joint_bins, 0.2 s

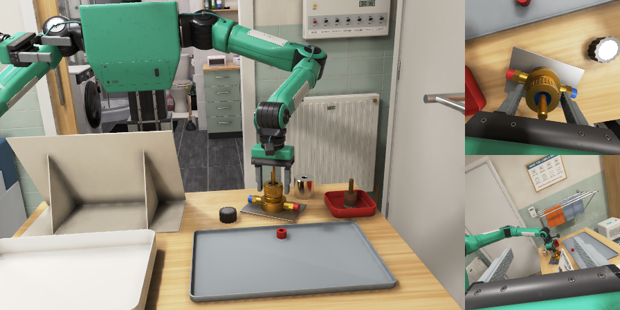R joints 41 39 -19 112 -66 60 -24, 559 -124 472, 13 99 -7, 96 -14 -23, 110. L joints 58 59 -76 92 -107 77 8, 579 406 68, 1 0 -100, -42 -91 -1, 67. Torso joints 770. Base. Camera 1676 222 551, -94 6 -32, 8 100 -4

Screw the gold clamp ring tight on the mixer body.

128 128 128 128 128 128 128 255 123 127 135 127 125 131 210 155 128 128 128 128
